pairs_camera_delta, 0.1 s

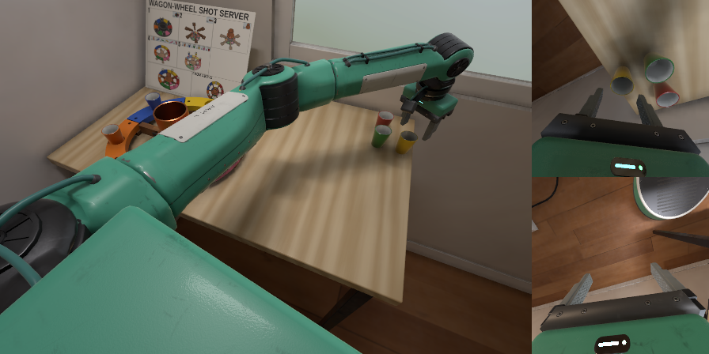R 548 284 217, 0 64 77, -85 -40 33, 110. L 412 -136 670, 22 53 82, -48 -67 56, 64. Base. Head 32 50. Camera 1318, 0 -64 -77

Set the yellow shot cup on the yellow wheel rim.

R: position x=-1 y=+0 z=+0 rotation rx=+0.0 ry=+0.0 rz=+0.0 | L: position x=+0 y=-1 z=+2 rotation rx=+0.2 ry=+0.2 rz=-0.2
